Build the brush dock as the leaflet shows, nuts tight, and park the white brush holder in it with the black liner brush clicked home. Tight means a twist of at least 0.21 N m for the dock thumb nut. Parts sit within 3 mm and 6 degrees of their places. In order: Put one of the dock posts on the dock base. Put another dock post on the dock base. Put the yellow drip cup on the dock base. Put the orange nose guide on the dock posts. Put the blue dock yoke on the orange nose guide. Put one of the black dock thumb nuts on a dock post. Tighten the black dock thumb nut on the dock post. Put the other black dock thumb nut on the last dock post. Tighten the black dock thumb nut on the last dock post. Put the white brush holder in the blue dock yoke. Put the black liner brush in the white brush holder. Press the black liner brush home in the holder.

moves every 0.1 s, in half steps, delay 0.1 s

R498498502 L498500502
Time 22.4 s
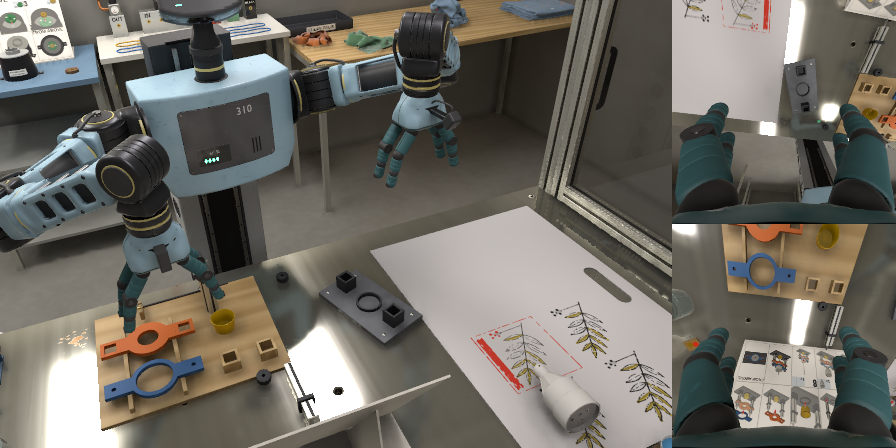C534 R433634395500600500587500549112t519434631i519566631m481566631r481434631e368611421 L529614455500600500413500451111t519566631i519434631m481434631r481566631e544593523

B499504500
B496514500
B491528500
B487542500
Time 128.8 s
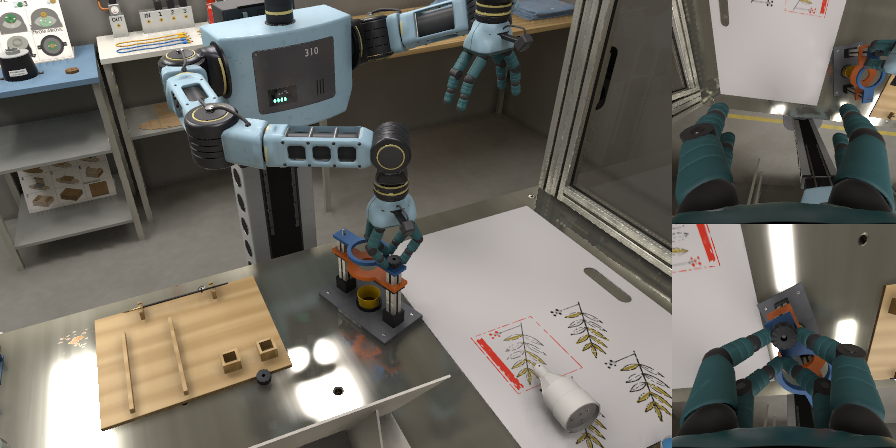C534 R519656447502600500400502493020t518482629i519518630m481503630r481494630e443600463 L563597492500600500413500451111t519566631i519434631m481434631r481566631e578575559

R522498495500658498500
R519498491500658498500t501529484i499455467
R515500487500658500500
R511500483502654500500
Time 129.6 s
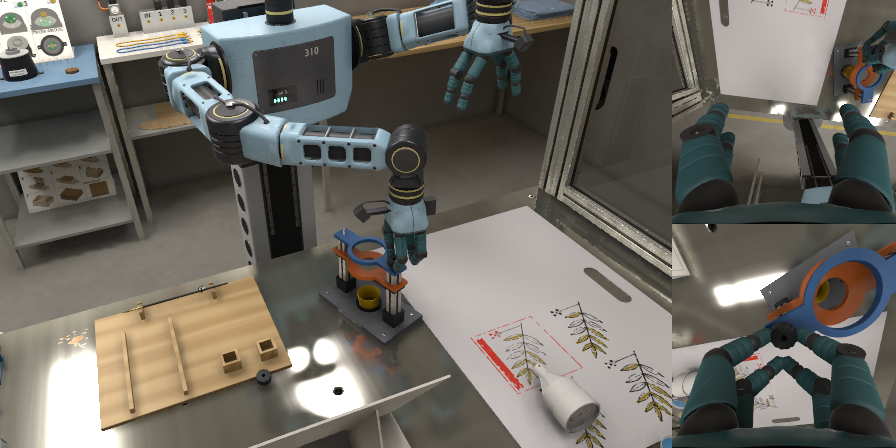C534 R524656443501600499490501600020t518482629i519518630m481503630r481494630e450600467 L563597492500600500413500451111t519566631i519434631m481434631r481566631e578575559

R497500492500552500500i499456467
R498500494500540500500i499456467
R498500498498526500500i499456467
Ri499456467
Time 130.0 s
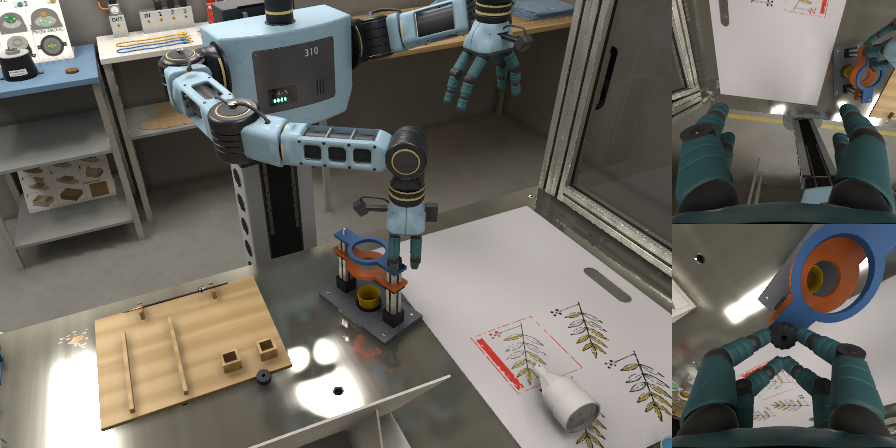C534 R524656442501600500513500599020t518482629i519518630m481503630r481494630e451600467 L563597492500600500413500451111t519566631i519434631m481434631r481566631e578575559

Ri498456467
Ri498456467
Ri498456467
Ri498456467
R496500498500510500500i498456467
R496500496500524500500i498456467
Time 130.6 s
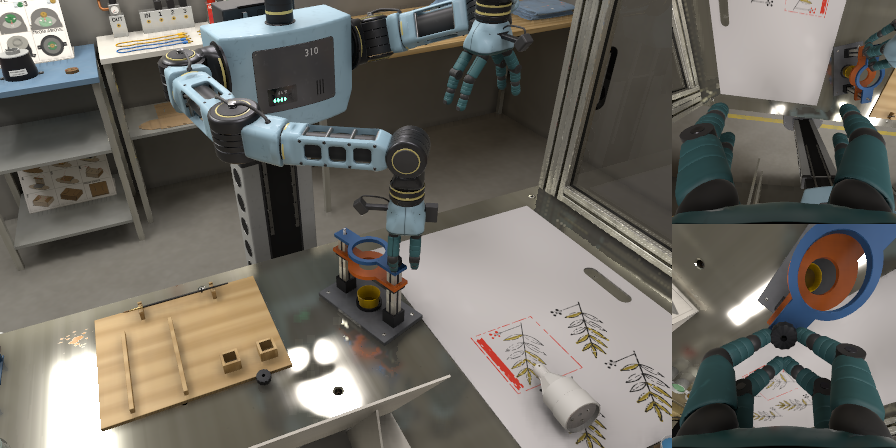C534 R524656442501600499516501599020t518482629i519518630m481503630r481494630e451600467 L563597492500600500413500451111t519566631i519434631m481434631r481566631e578575559

R496500496500536500500i498456467
R496500496500540500500i498455467
R496500496500538498500i498455467
R496500496500536498500i498455467
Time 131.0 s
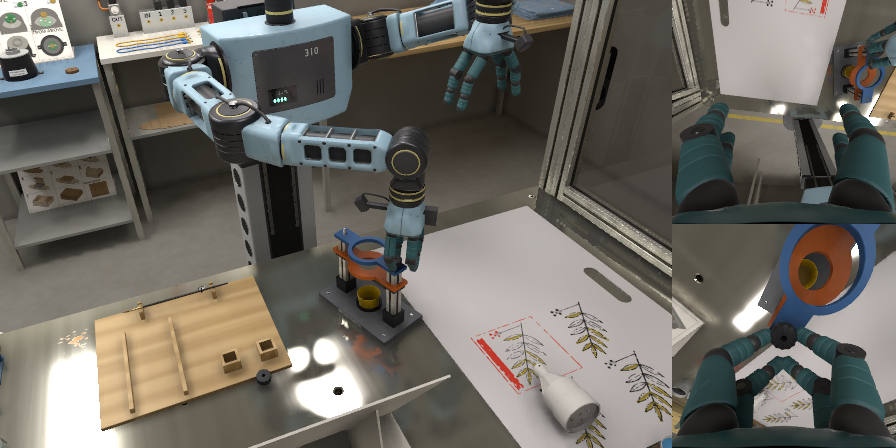C534 R524656441500600499535500594020t518482629i519518630m481503630r481494630e451600467 L563597492500600500413500451111t519566631i519434631m481434631r481566631e578575559

R496500496500532498500i498455467
R496500496500528500500i498455467
R496500498500520500500i498455467
Ri498455467
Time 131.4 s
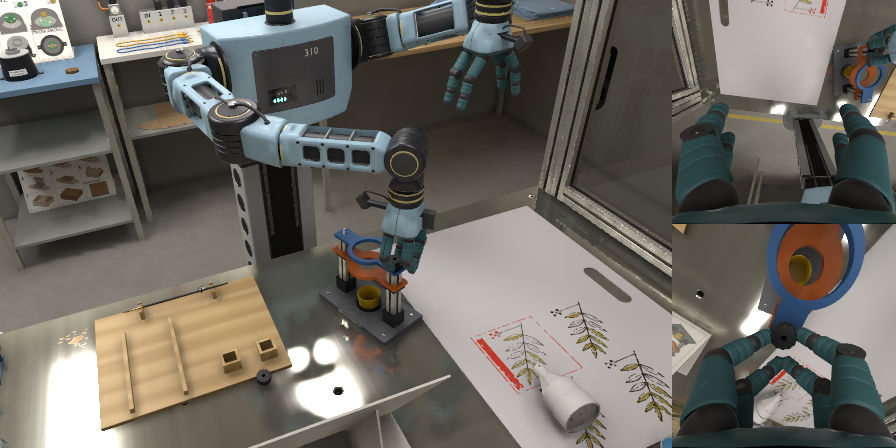C534 R523656440501600500548500588020t517482629i519518630m481503630r481494630e451600467 L563597492500600500413500451111t519566631i519434631m481434631r481566631e578575559

R498500500498508500500i497455467
Ri497455467
Ri497455467
Ri497455467
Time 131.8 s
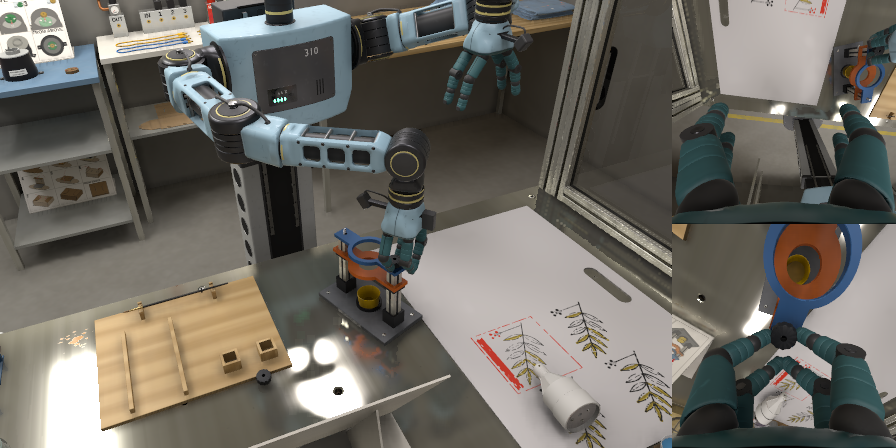C534 R523656440501600499550500587020t517482629i519518630m481503630r481494630e451600467 L563597492500600500413500451111t519566631i519434631m481434631r481566631e578575559

Rt501523490i498463478m500466474r500533475
Rt500508497i499486495m500487493r500513493
Rt500499500i500501500m500501500r500499500
Rt500497500i500503500m500503500r500497500
Rt500496500i500505500m500505500r500496500
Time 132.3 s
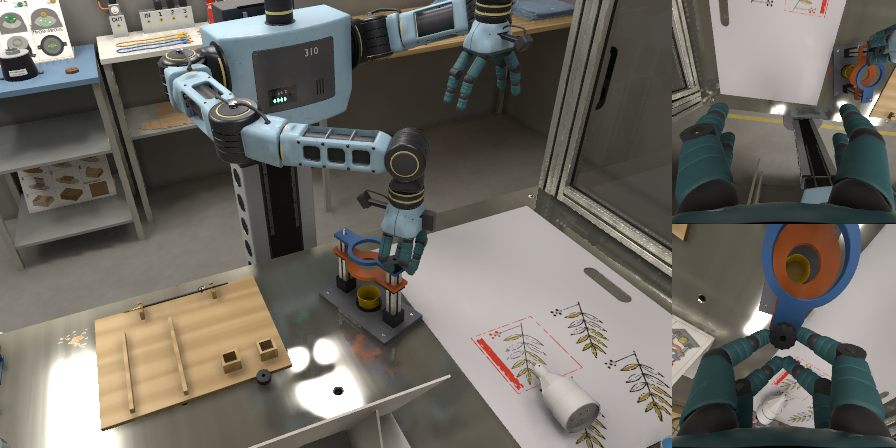C534 R523656440501600499551500586024t517480630i519519631m481505631r481492631e451600467 L563597492500600500413500451111t519566631i519434631m481434631r481566631e578575559

Rt501485501i500514500m500524500r500479500
R496498502t501485501i500514500
Rt501492501i500507500r500483500
Rt501502500i500501500
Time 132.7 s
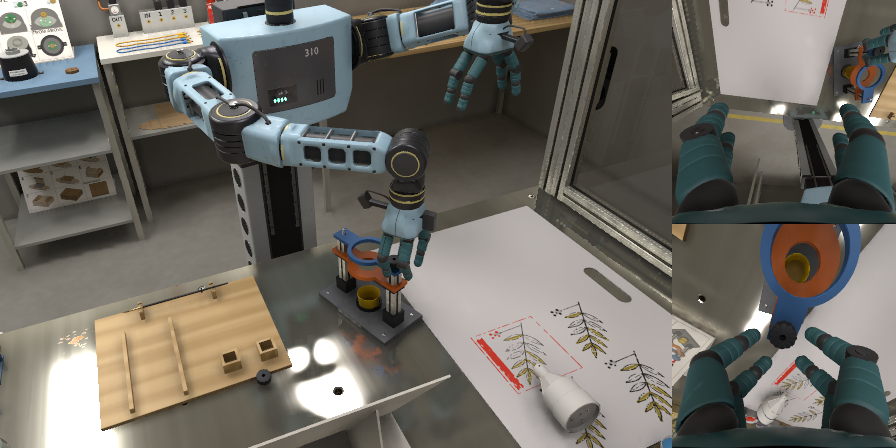C534 R524656440501600499551501586051t518465631i519532631m481526631r481473631e451600467 L563597492500600500413500451111t519566631i519434631m481434631r481566631e578575559

Rm500504500
R496494502
R494470500500502500500
R488446497500504500500
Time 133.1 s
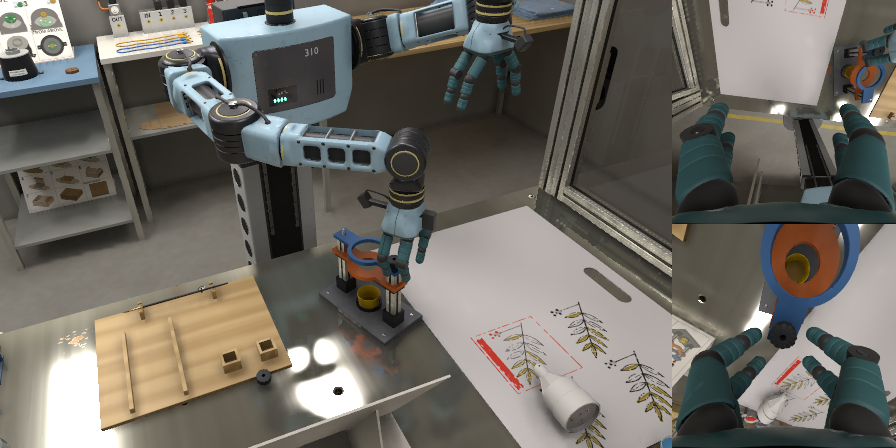C534 R523655440500600499551501586045t519470631i519531631m481530631r481470631e451600467 L564597492500600500413500451111t519566631i519434631m481434631r481566631e578575559

R459442481500510500500
R427458465500516500500
R398498449502524500500
R384534442502530500500
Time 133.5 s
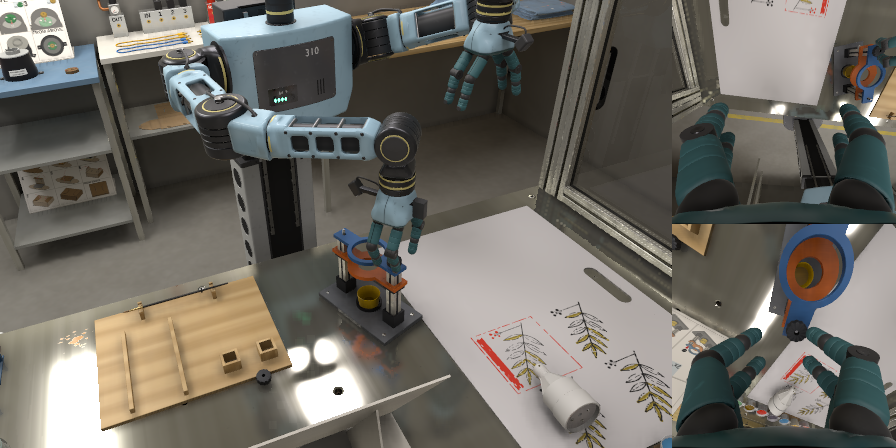C534 R515648436501600499558501582045t519470631i519531631m481530631r481470631e442597463 L564597492500600500413500451111t519566631i519434631m481434631r481566631e578575559

R380560438502534500500
R382572438500536500500
R384578440500538500500
R384578442500540502500
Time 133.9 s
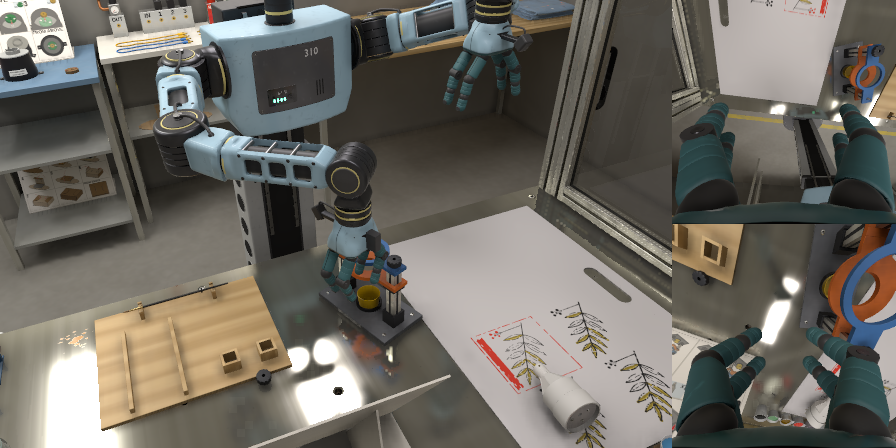C534 R497658425501600499572500569045t519470631i519531631m481530631r481470631e426602458 L563597492500600500413500451111t519566631i519434631m481434631r481566631e578575559

R384580442502540502500
R384578442502538502500
R388576441500534500500
R392572445500530500500
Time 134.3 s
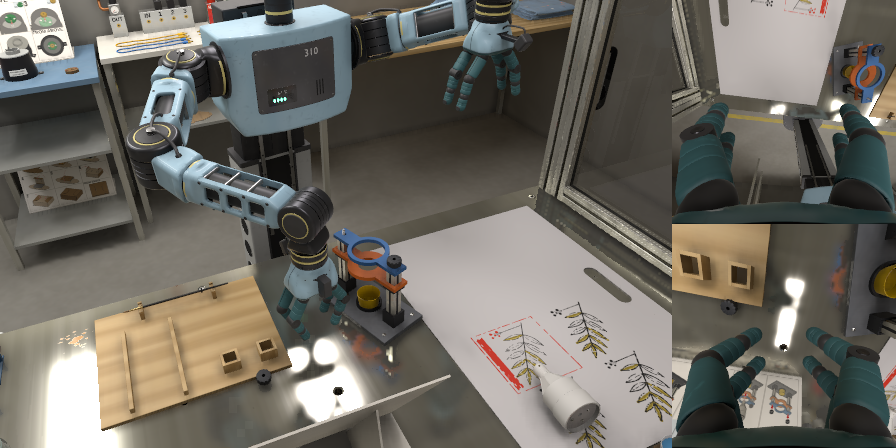C534 R481670417500600500584500554045t519470631i519531631m481530631r481470631e417606457 L563597492500600500413500451111t519566631i519434631m481434631r481566631e578575559

R402566450500526500500
R415556458500520500500
R432544466498516500500
R446534474
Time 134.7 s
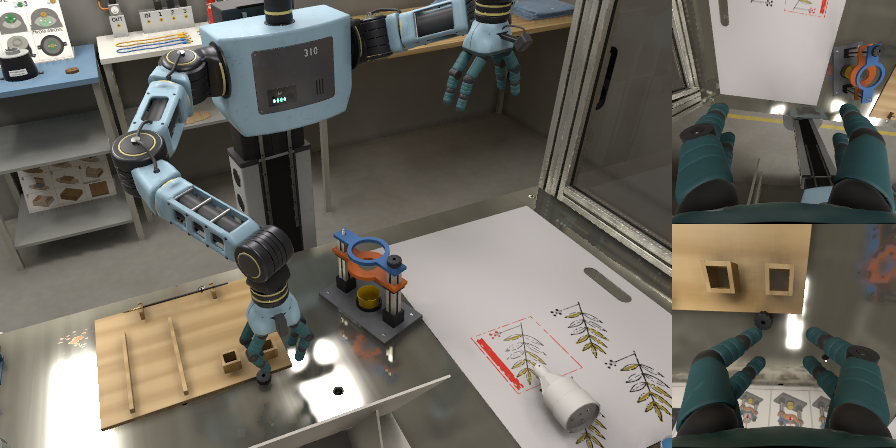C534 R464681408501600500591499541045t519470631i519531631m481530631r481470631e408611459 L563597491500600500413500451111t519566631i519434631m481434631r481566631e578575559

R467522484498506500500
hold
hold
R498498502
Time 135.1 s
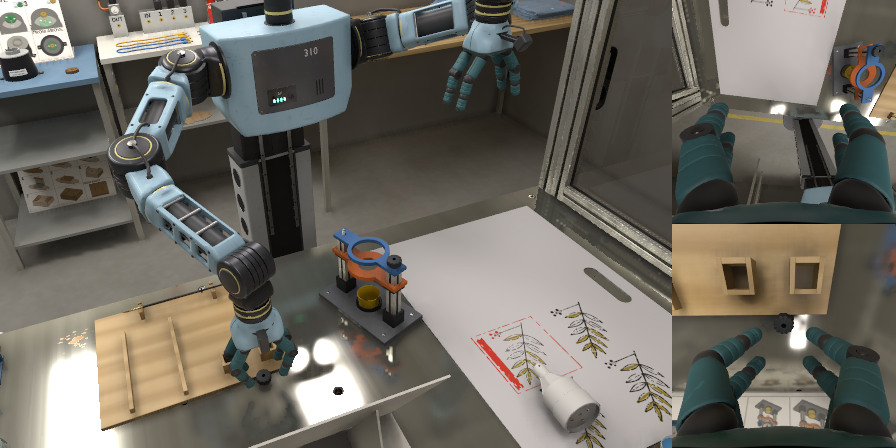C534 R460684405501600500592500538045t519470631i519531631m481530631r481470631e407612459 L563597491500600500413500451111t519566631i519434631m481434631r481566631e578575559

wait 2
R500514502
R502532500500498502500
R502544500
R502546500
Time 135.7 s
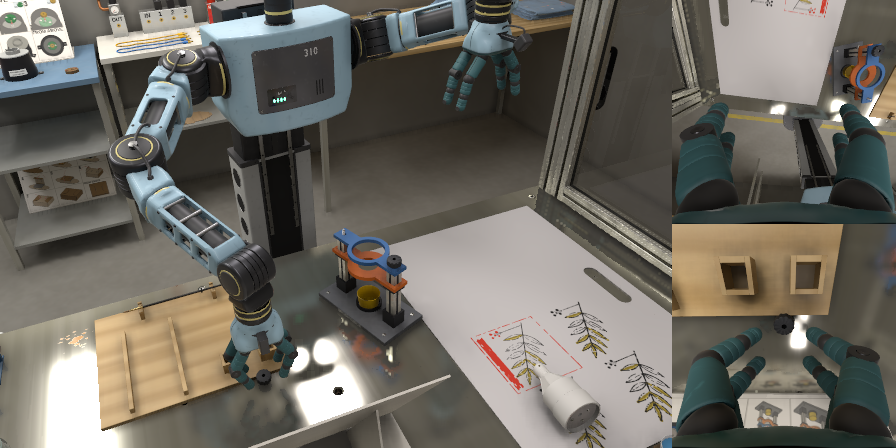C534 R460687405500600500592500539045t519470631i519531631m481530631r481470631e409613459 L563597492500600500413500451111t519566631i519434631m481434631r481566631e578575559

R500538502500498500500
R500528502
R498516502
R498508502
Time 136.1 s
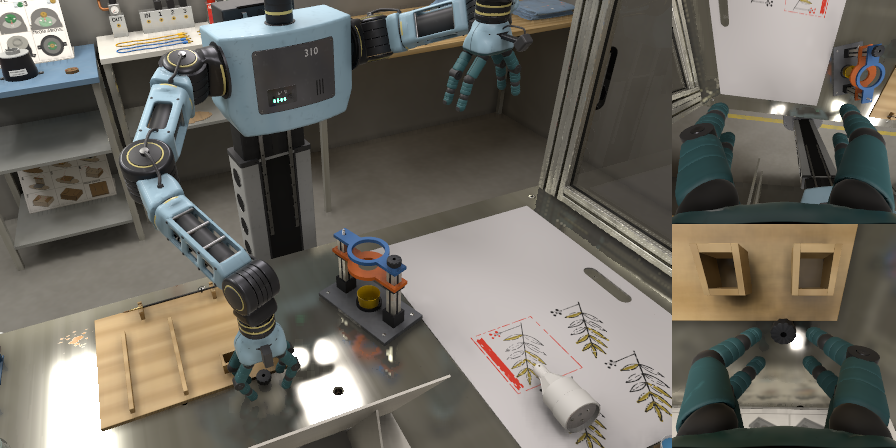C534 R461693405500600500592500540045t519470631i519531631m481530631r481470631e411615460 L563597491500600500413500451111t519566631i519434631m481434631r481566631e578575559

hold
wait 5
R500498504
hold
hold
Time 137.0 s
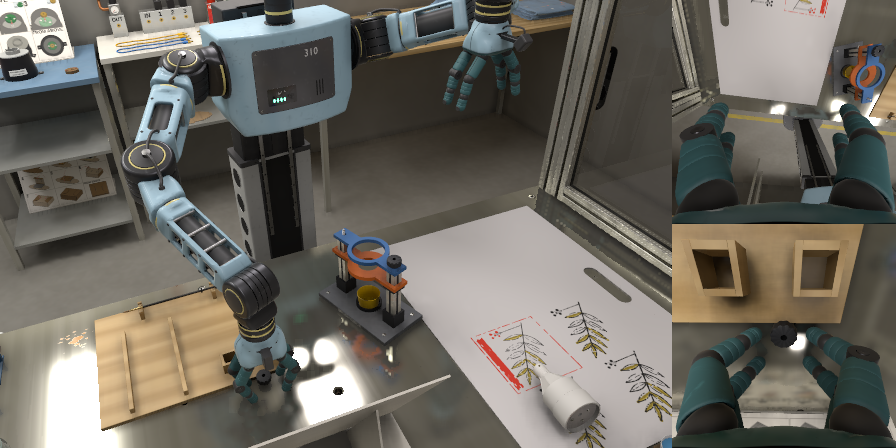C534 R461694405500600500592500540045t519470631i519531631m481530631r481470631e411616460 L563597491500600500413500451111t519566631i519434631m481434631r481566631e578575559

R500498502
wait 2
Rt500506500i500495500m500494500r500506500
Rt500512500i500488500m500488500r500512500
Rt500512500m500488500r500512500
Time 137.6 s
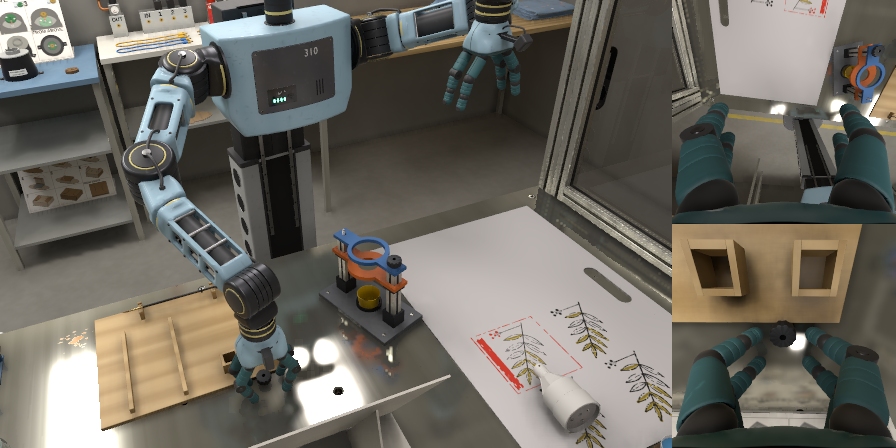C534 R461694405500600500592500540036t519475631i519527631m481525631r481475631e412616460 L563597491500600500413500451111t519566631i519434631m481434631r481566631e578575559

Rt500505500i500489500m500494500r500505500
Rt500504500i500496500m500495500r500505500
Rt500507498i500491497m500490497r500509497
Rt500520491i500473487m500472486r500528486
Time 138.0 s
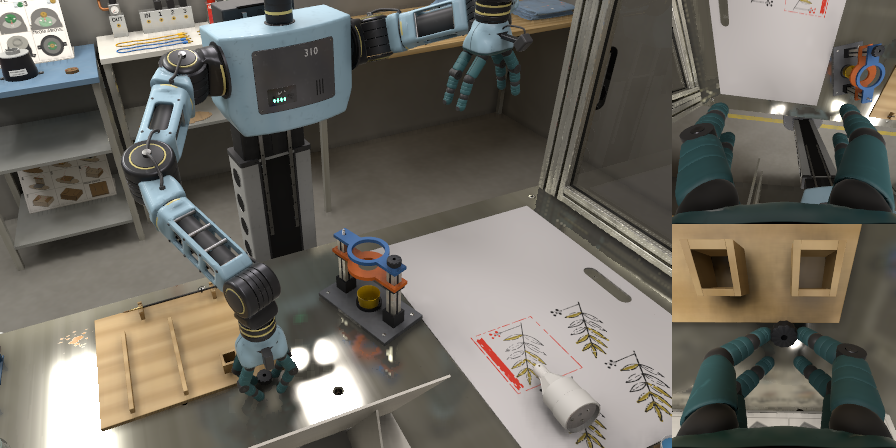C534 R461694405500600500592500540024t519480631i519520631m481518631r481482631e412616460 L563597492500600500413500451111t519566631i519434631m481434631r481566631e578575559

Rt500529484i500459474m500461473r500539474
R498494502t500527486i500461476m500470479r500530480
R498476504500494500500t500523489i500463479m500478486r500522486
R500452504500482500500t500521490i500464480m500480487r500520487
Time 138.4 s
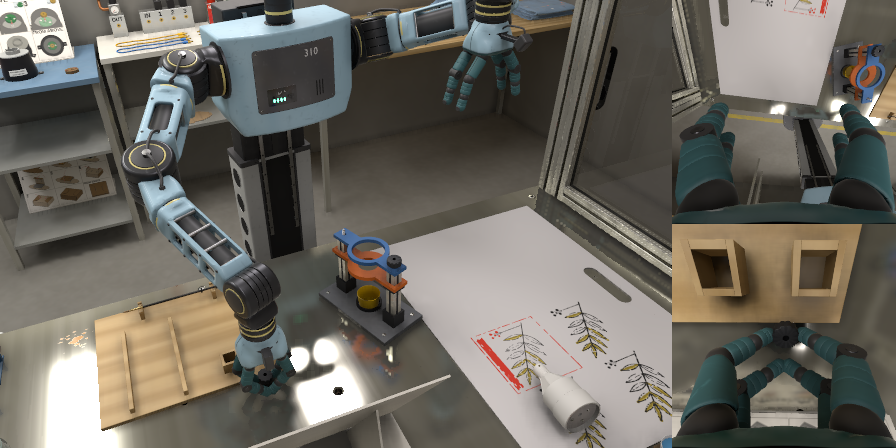C534 R461693405500600500592500540020t519484630i519520631m481505626r481495626e412616460 L563597491500600500413500451111t519566631i519434631m481434631r481566631e578575559

R503430510500458500500i500465481m500481488r500519488
R505418516500434500500t500520491i500466481r500518489
R508418524500418500500i500467482m500482489
R512426531502410500500
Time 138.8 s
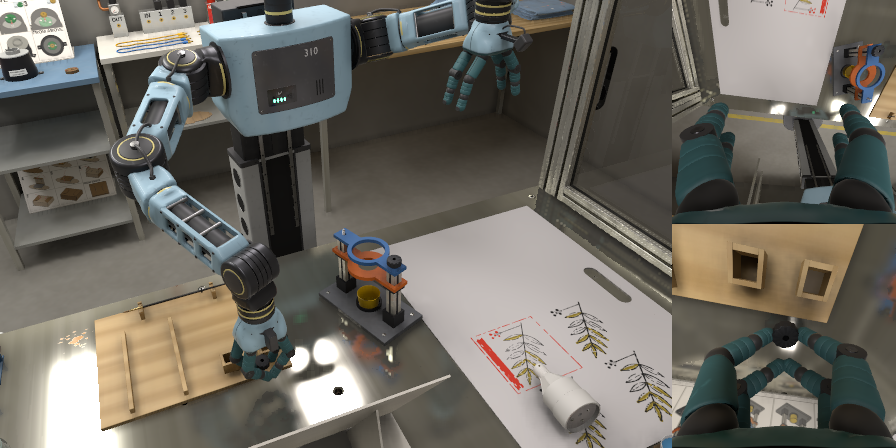C534 R461681407500600499576500565020t519483630i519520631m481505626r481495626e407610459 L563597492500600500413500451111t519566631i519434631m481434631r481566631e578575559

R515436537502408502500
R517444541502408502500
R517454543500408500500
R519460545502408500500t500519491
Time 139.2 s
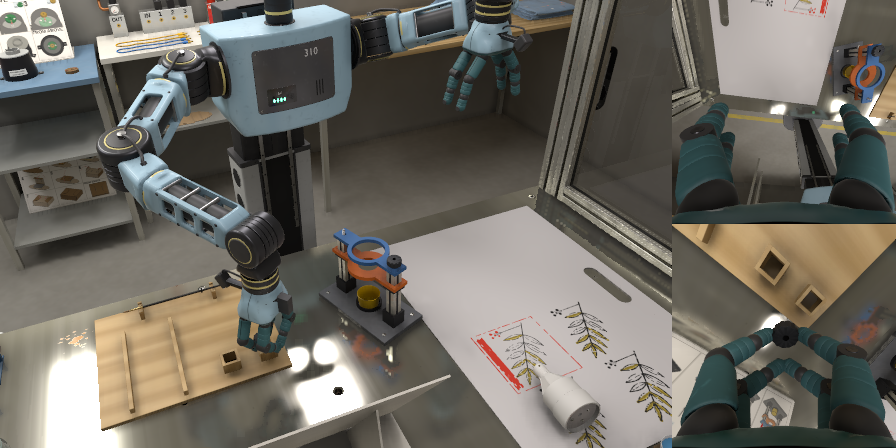C534 R464672413499600499535501594020t519483630i519520631m481505626r481495626e403607458 L563597491500600500413500451111t519566631i519434631m481434631r481566631e578575559

R519466547502408500500
R519470549502408500500t500519492m500483489r500517490
R519472549500408500500
R519476549500408500500
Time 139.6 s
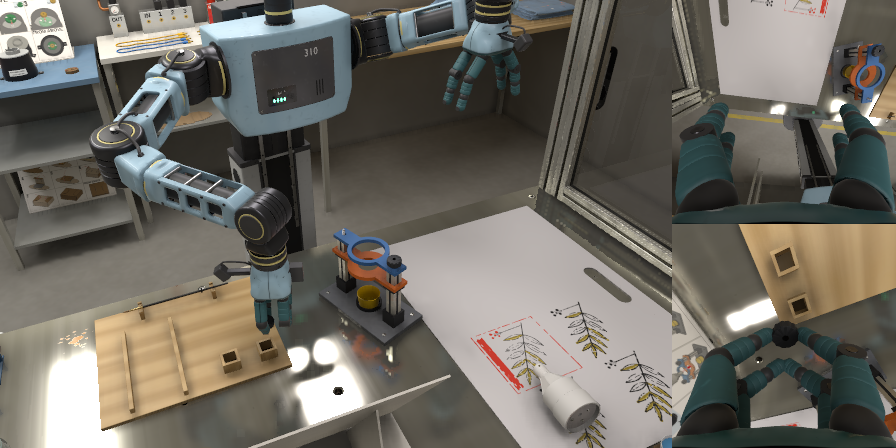C534 R467667420500600499484501599020t519483630i519520631m481505626r481495626e401605459 L563597491500600500413500451111t519566631i519434631m481434631r481566631e578575559

R519480549500406500500
R519482549502406502500
R519482547502408500500
R519482547502408500500
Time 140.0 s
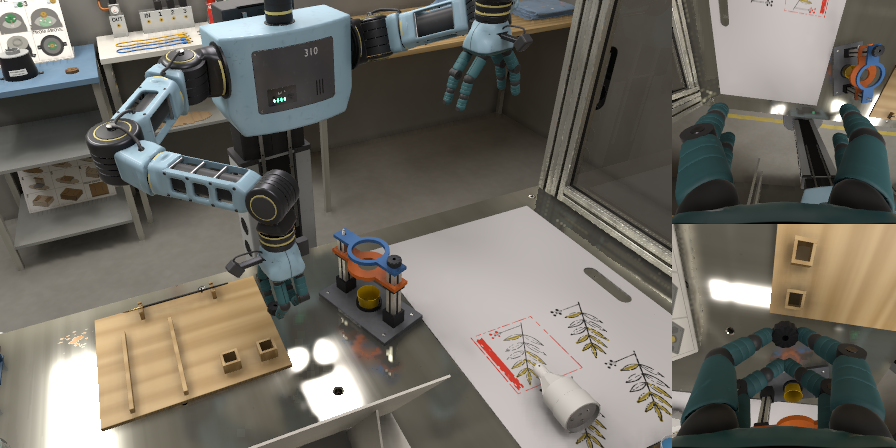C534 R470664427499600499437500578020t519483630i519520631m481505626r481495626e400604459 L563597492500600500413500451111t519566631i519434631m481434631r481566631e578575559

R519482547500408500500e504488498
R519482549500408500500
R519482549500408500500
R519482549500408500500
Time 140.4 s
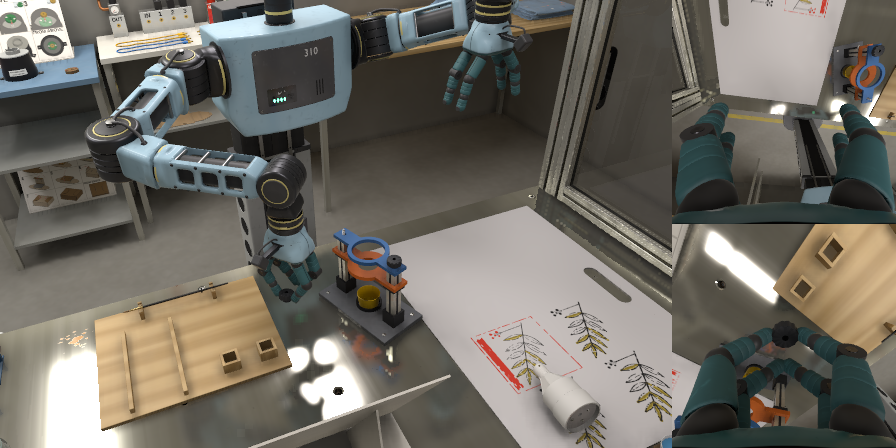C534 R474661435500600499407500537020t519483630i519520631m481505626r481495626e401602458 L563597492500600500413500451111t519566631i519434631m481434631r481566631e578575559

R519482549500408500500
R519484549502408500500
R519482549502408500500
R519482549502406500500
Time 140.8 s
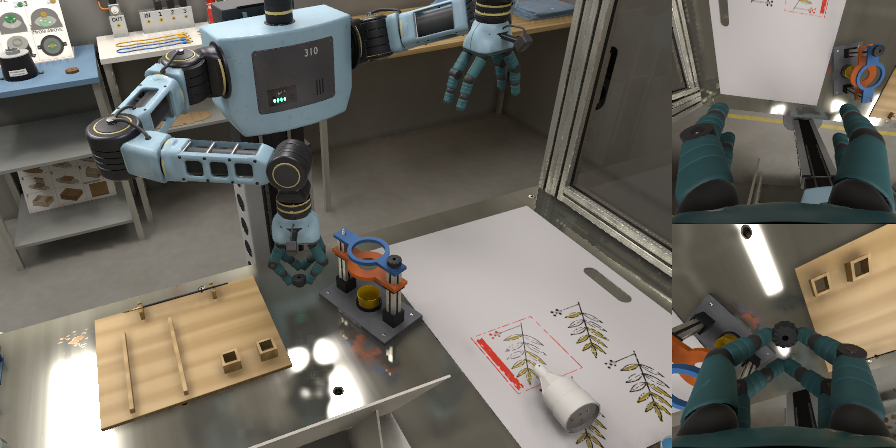C534 R477659442500600499401500487020t519483630i519520631m481505626r481495626e402601458 L563597492500600500413500451111t519566631i519434631m481434631r481566631e578575559

R521482551500406500500
R522482553500408500500
R522480555500408500500
R522478557500408500500
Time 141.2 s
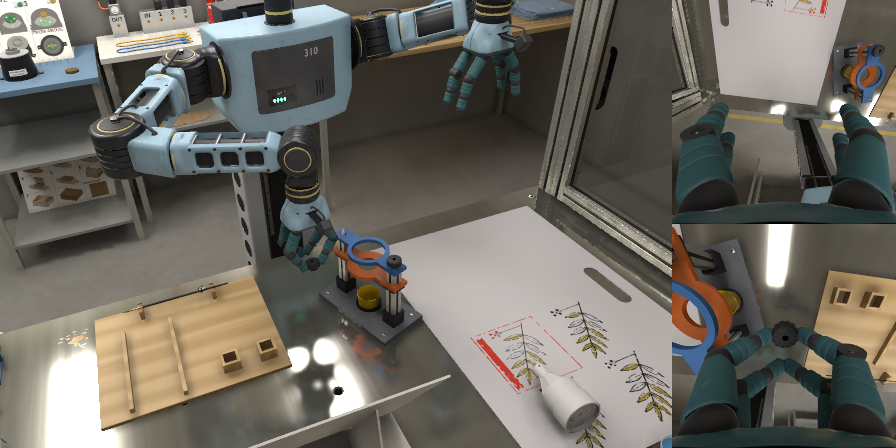C534 R481656450501600499421500439020t519483630i519520631m481505626r481495626e404601458 L563597492500600500413500451111t519566631i519434631m481434631r481566631e578575559

R524478561502408500500e526488496
R526478564502408500500e530488496
R526478566502412500500e532486496
R526478564500420500500
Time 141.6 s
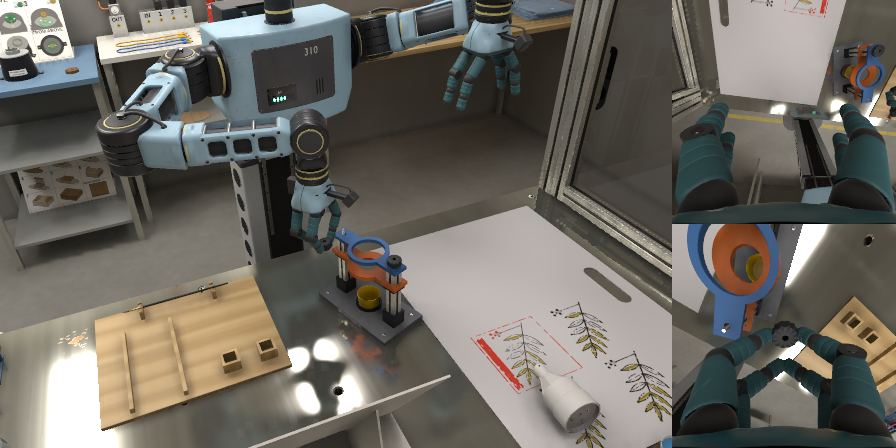C534 R484653459501600500455500411020t519483630i519520631m481505626r481495626e407599457 L563597492500600500413500451111t519566631i519434631m481434631r481566631e578575559

R524478559500434500500
R519480551500448500500
R512486535502468500500
hold
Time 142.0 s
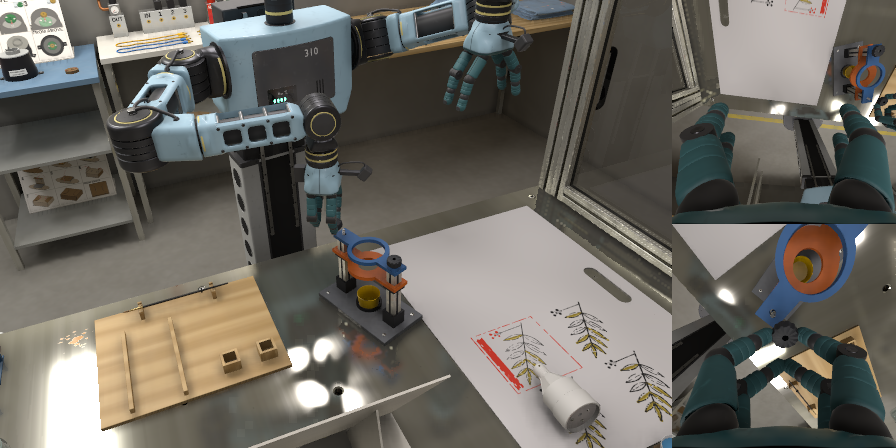C534 R488650468501600500492500400020t519483630i519520631m481505626r481495626e412597457 L563597492500600500413500451111t519566631i519434631m481434631r481566631e578575559

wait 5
R498500500
hold
hold
R510508503500498498500
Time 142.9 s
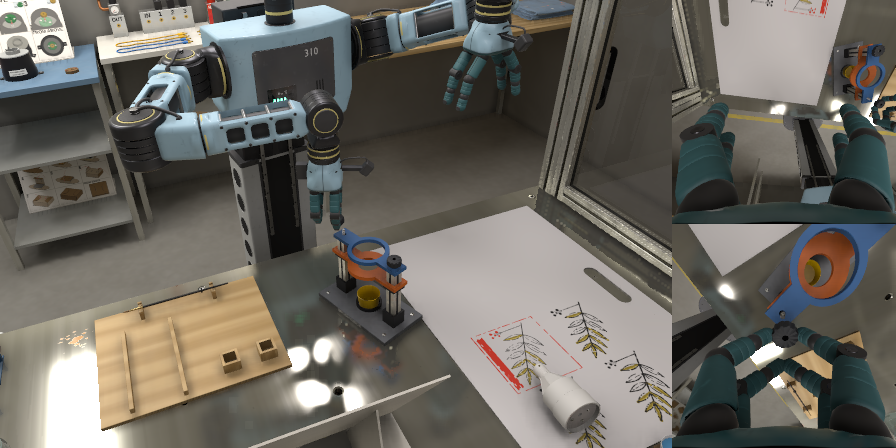C534 R489649469501600501494501400020t519483630i519520631m481505626r481495626e413597457 L563597492500600500413500451111t519566631i519434631m481434631r481566631e578575559

R518514505
R518516505
R512514503
R504512502
